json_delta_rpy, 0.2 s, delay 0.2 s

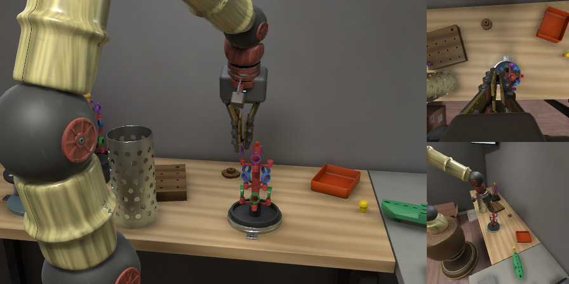R 451 -293 199, 30 -7 -95, -29 -96 -2, 5. Base. Camera -527 -82 606, 91 -14 -38, -15 -99 0

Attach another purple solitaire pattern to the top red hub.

{"arm": {"position": {"x": 0.7, "y": 1.0, "z": 0.2}, "grip": 0.00}}
